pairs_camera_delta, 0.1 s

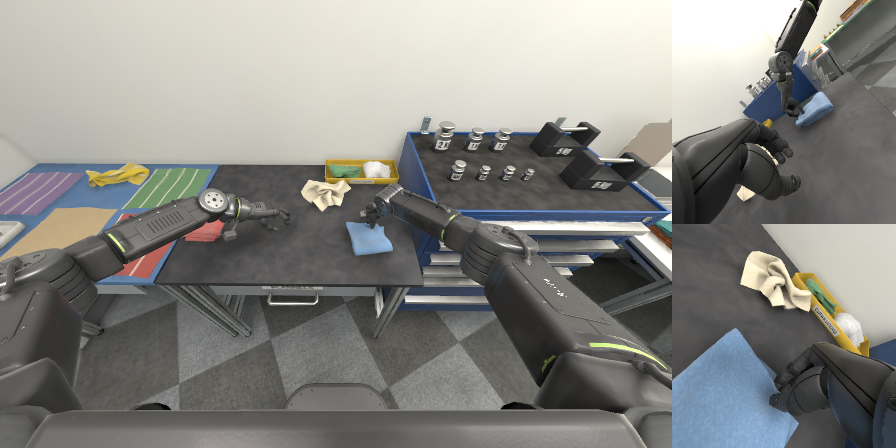R 127 1 813, 3 75 66, -20 -64 74, 3, tips 12 28 105, 20 41 105, 6 46 106, -8 34 56, -17 33 50. L -171 6 689, 28 51 81, -87 50 -2, 22, tips 13 -22 104, 20 -57 105, 5 -57 105, -8 -34 55, -18 -33 50. Base. Head 0 50. Camera 1447, 0 -64 -77

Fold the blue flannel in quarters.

R: position x=+1 y=+2 z=-1 grip=-3 thumb thumb_x=+0 thumb_y=+7 thumb_z=+0 index index_x=+0 index_y=-3 index_z=-1 middle middle_x=+0 middle_y=-6 middle_z=+0 ring ring_x=+0 ring_y=+0 ring_z=+0 little little_x=+1 little_y=+0 little_z=+0 | L: position x=+0 y=+0 z=+0 grip=-1 thumb thumb_x=+0 thumb_y=+1 thumb_z=+0 index index_x=+0 index_y=-1 index_z=+0 middle middle_x=+0 middle_y=-1 middle_z=+0 little little_x=-1 little_y=+0 little_z=-1 | base forward=+0 left=+0 turn_left=+0.0 | head pan=+0.1 tilt=+0.0
